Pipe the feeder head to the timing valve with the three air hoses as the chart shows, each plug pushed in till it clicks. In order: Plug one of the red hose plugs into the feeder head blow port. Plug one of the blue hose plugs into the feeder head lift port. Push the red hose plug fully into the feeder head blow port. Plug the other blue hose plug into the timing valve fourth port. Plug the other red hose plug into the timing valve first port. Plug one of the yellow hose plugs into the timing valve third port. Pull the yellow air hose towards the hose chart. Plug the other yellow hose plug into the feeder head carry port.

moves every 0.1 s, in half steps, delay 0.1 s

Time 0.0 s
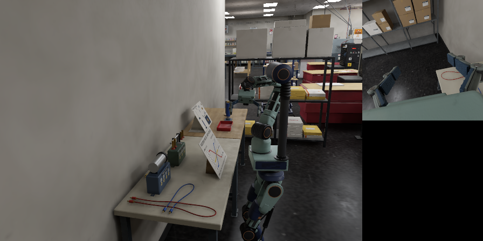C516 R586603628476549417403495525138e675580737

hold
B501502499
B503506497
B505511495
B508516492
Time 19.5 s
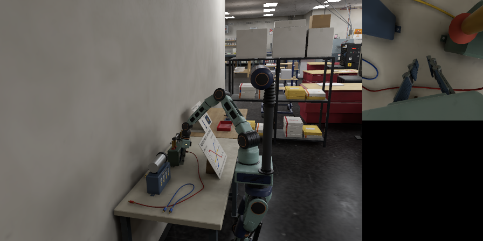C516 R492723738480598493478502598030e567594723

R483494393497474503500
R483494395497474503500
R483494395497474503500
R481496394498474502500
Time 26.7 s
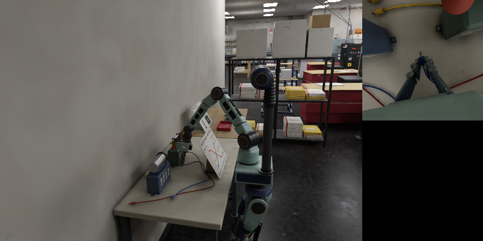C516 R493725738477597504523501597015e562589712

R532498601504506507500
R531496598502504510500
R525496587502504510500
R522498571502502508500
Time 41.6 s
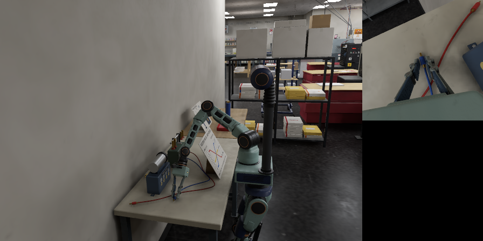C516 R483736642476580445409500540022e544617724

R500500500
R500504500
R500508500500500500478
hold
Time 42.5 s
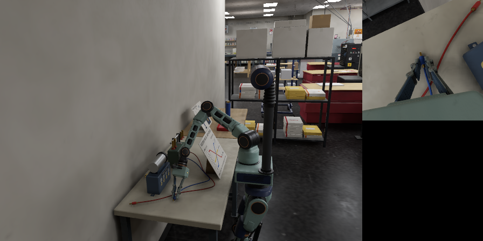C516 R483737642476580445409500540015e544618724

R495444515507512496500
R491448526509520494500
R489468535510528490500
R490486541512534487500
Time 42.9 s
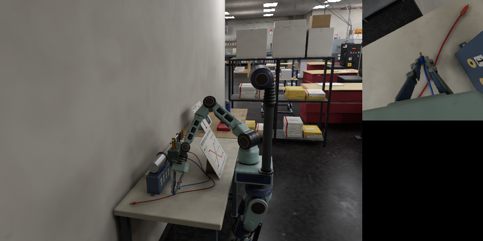C516 R482728646473583451412500548015e547607719

R499494541510534490500
R505494540509534492500
R511492543506536490500
R511492543505536493500
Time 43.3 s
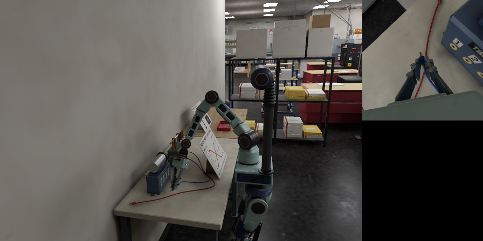C516 R481726655469588464428503569015e550595708

R509492543503536493500
R502494549503536493500
R495498552505536493500
R486502558505538493500
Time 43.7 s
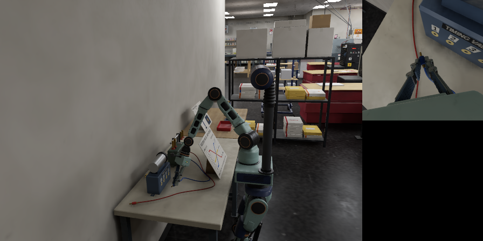C516 R483724665465590474449505586015e554588701

R482504559505536495500
R485502561505536497500
R490498557504538501500
R501494553503536505500
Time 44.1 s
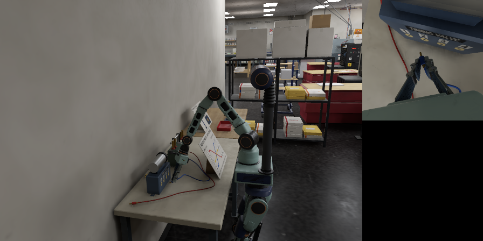C516 R480725678464592487475504597015e553586694

R513490548502536510500
R523486542503534514500
R530484536504532518500
R532486532506532519500
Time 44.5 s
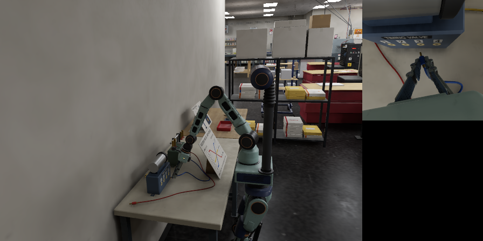C516 R482723688455589499502502600015e556583689

R529490531506528519500
R514504528506522517500
R497518523505516513500
R493516514503510505500
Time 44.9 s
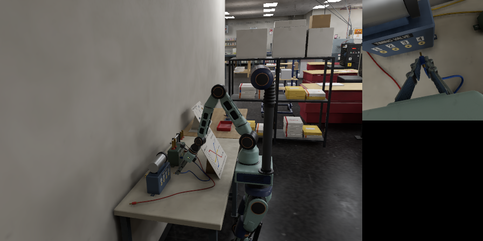C516 R487721695444582513522500597015e557581686

R497506505500504502500
hold
hold
R487502497500504500500
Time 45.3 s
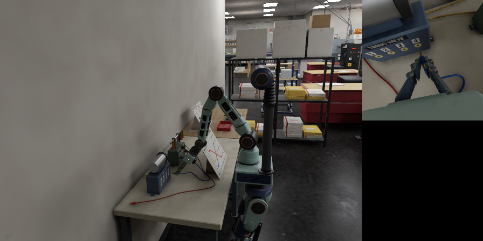C516 R486723697442580516527500596015e554583686

R475504497500508502500
R474504502
R477500505
R483498506
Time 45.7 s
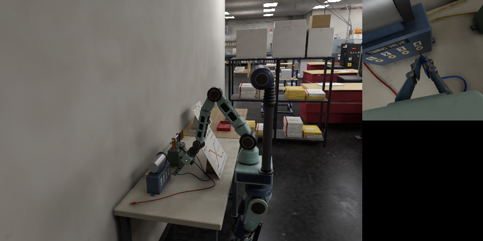C516 R482724697442579518530500595015e551584684

R484500503500502500500
R482500504
R479498507500500502500
R475496507501500504500
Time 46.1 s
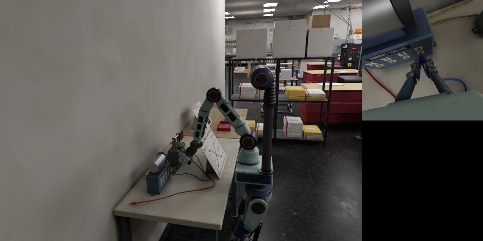C516 R478724698442579519531500595015e550585684

R471494508504500507500
R473494508
R472494510502500508500
R468494511502500510500
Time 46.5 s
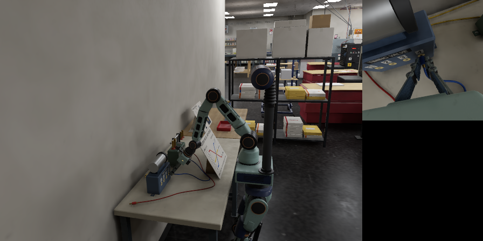C516 R477724698442579519530499595014e549586684

R464496512
hold
hold
hold
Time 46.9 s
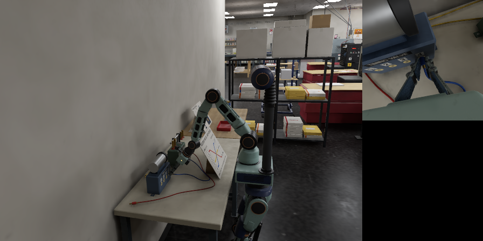C516 R475724699441579519530500595015e548587684

R490496502500502502500
R504498499499502496500
R506498499
hold
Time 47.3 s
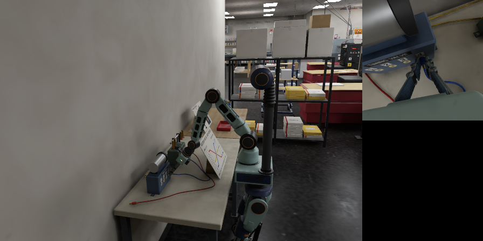C516 R475724699442579519530499595015e549586683

hold
R506498499498500498515
hold
R506500499500500500500
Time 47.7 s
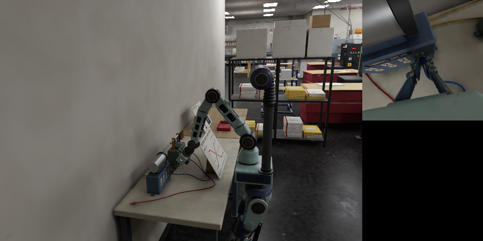C516 R475724699442580518530500595015e549586684

R502500498
hold
hold
R507490494
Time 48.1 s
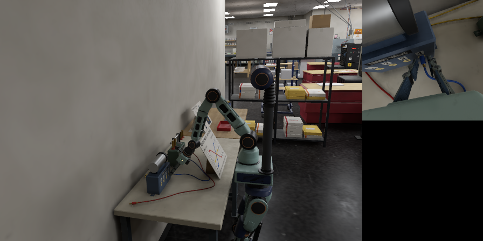C516 R476724699442580518530500595030e549586684

R517472484
R520462461500496500500
R509464428500490500500
R496478405500486500500
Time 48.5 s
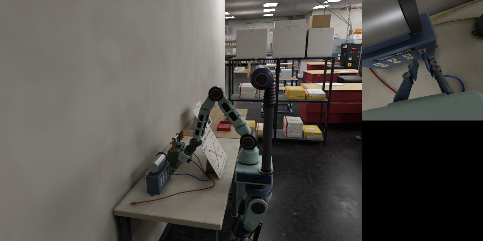C516 R479719694442580518529500596030e554582680

R486492397500484500500
R480500398500484500500
R478502396500484500500
R475500395498484500500
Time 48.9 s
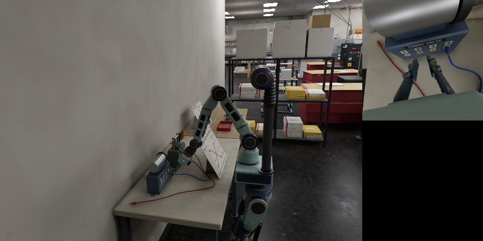C516 R476716672440580511518500598030e555580669

R472500398498482500500
R460500402498482502500
R448504409500480502500
R430504421500480502500
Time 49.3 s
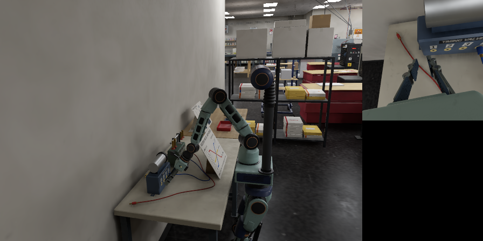C516 R469716650439579503505500600030e552583658

R417506438498482500500
R408506452498482500500
R399504467498480502500
R396504475499480504500
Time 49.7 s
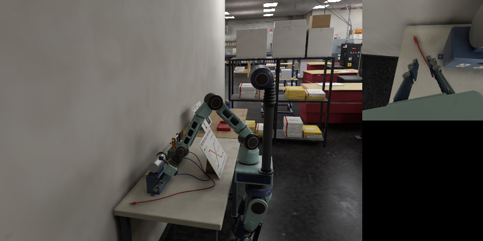C516 R452717635439579494491500600030e544590651

R392508484499482504500
R410524489500486502500
R432544496500488502500
R457544501498492502500
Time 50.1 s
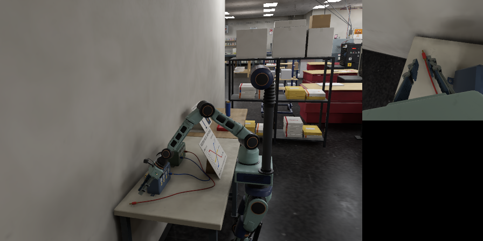C516 R430720630439578487478500598030e533602653

R481522506
hold
R502500500
R500502502
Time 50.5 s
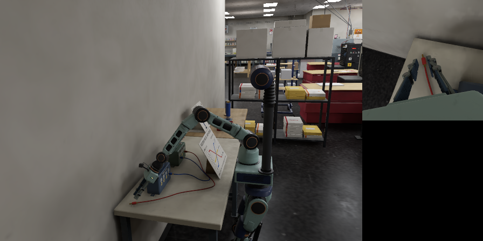C516 R425726630439578484475500597030e528609656

hold
hold
R500498502
hold
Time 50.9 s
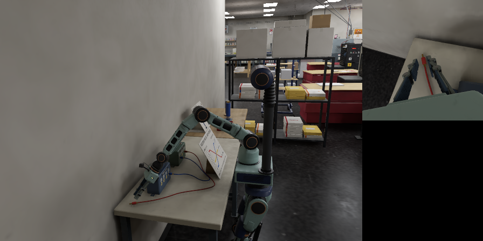C516 R425726630439578484475500597030e528609656

hold
hold
R491520498
R487538495500502500500
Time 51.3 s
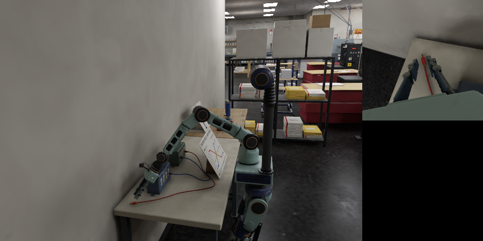C516 R424726631439578484475500597030e528609657

R489544494
R495536497
R498528500
R500520500
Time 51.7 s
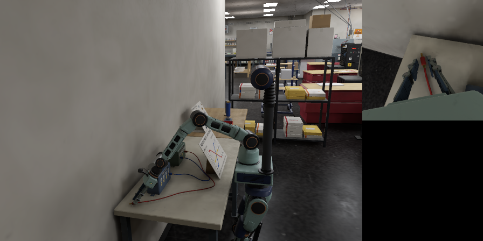C516 R423735630439578485476500597030e524615656

R500510498
hold
hold
R500502500500500500470
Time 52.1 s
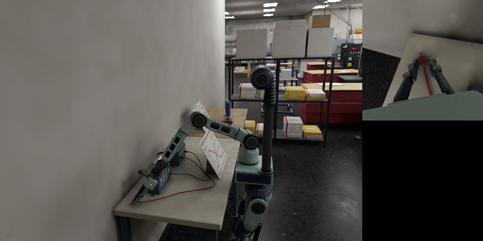C516 R422737630439578485476500597030e523617656

hold
hold
R502502500
hold
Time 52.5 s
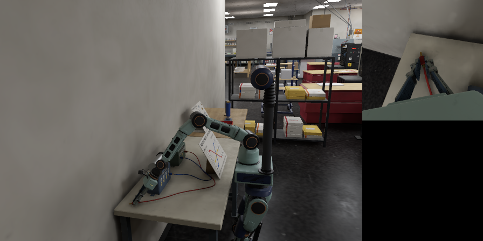C516 R422737630439578485476500597015e523617656

hold
hold
hold
R509470502500502498500
R524440507500506498500
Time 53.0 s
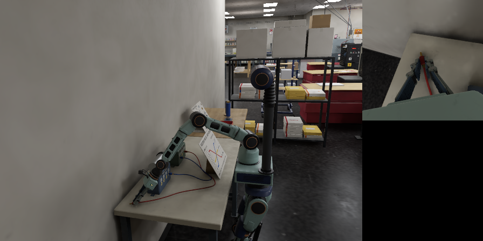C516 R423737630439578485476500597015e523617656

R554436515500514500500
R582456521500520500500
R598472526502522500500e556432484
R605480530502524500500e556440486
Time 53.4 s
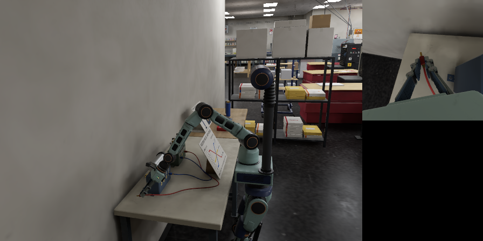C516 R436725633437577491486501599015e532603654

R606482534502526498500
R604484537500524498500
R600486546500526498500
R594490555502526498500
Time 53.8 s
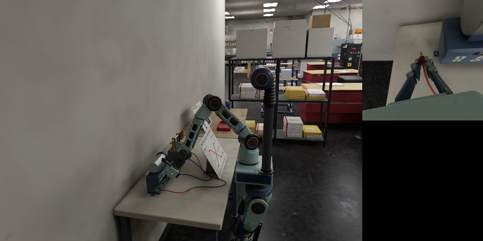C516 R460721640437578502504501600015e544591652

R585492570502526500500
R570496579502526500500
R529514567502520500500
R494530548502512500500
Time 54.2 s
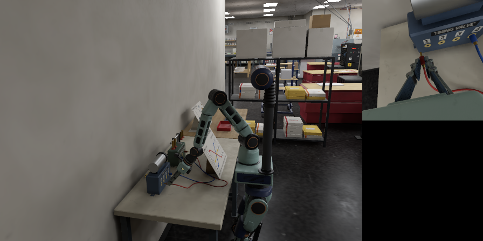C516 R476719655438578514523501597015e552584654

R487526525
hold
hold
hold
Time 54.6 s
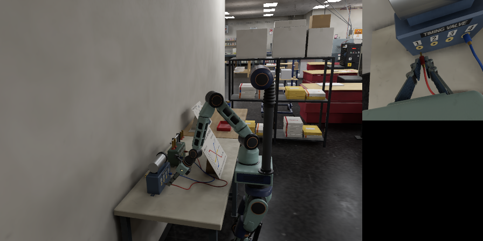C516 R474723660439578517526500597015e548587656

hold
hold
hold
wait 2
R488500503499502496500
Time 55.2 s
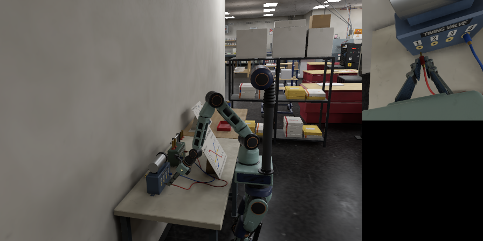C516 R474723660439578517526500597015e548587656

R478498503498502492500
R478498503
R482498504
R483498506
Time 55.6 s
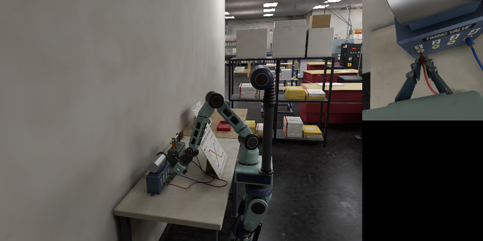C516 R470723661442580517527500596015e548587655

R479498507
R477496507501502504500
R473494508502502508500
R473494508
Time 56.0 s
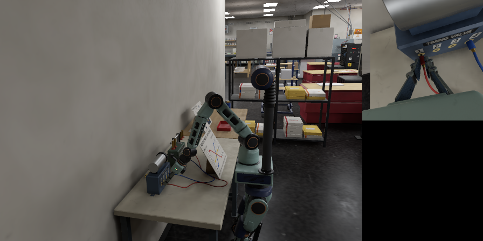C516 R467723662442580517528500596015e547588654

R473494508501500506500
R469496509502500508500
R466496512
R470494511502502508500
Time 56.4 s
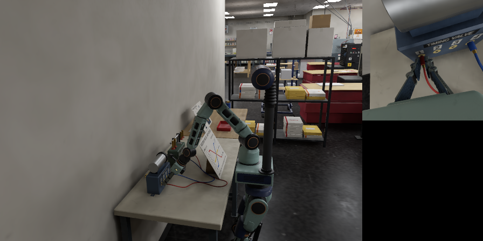C516 R466724662441579517527500596015e546589655

R473494508
hold
hold
R488494503500500502500
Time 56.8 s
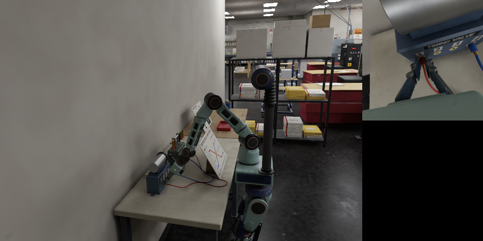C516 R465724662441579517528500596015e545589655

R498496498500498498510
R500498498500498500508
R502500498500500500500
hold
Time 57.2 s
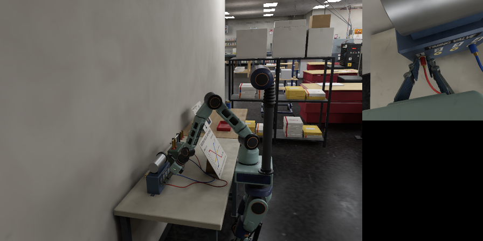C516 R465723662442580516527500596025e546589655

R502500500
R510500498
R516500497
R512500497
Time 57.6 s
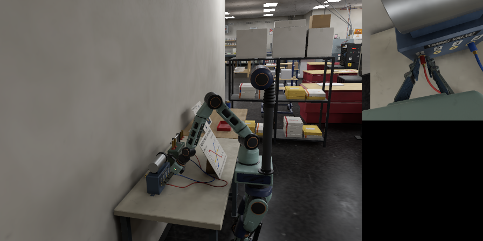C516 R466723662442580516527500596023e546588655

hold
hold
R500500500500500500477
hold
hold
